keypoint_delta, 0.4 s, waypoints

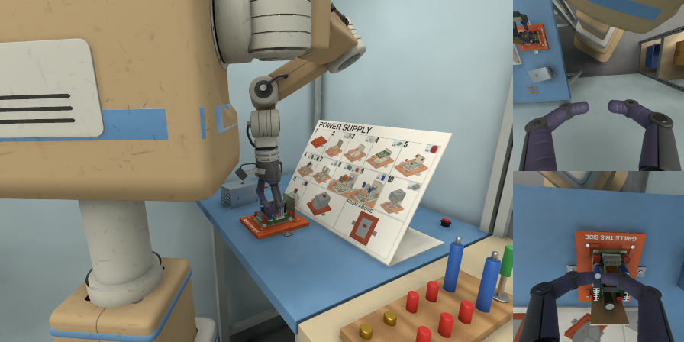R 27 300 669, 3 100 6, -45 -4 89, 6, tips 0 -12 129, 0 10 130. L -359 -77 706, 0 100 0, -91 0 -41, 25, tips 0 21 130, 0 -20 130. Base. Camera 350, -1 27 96, 100 3 0

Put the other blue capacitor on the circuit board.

R501505500497500505502501494t500504499i500492495 L500500500505500502497500498t500501500i500500500 B500500500
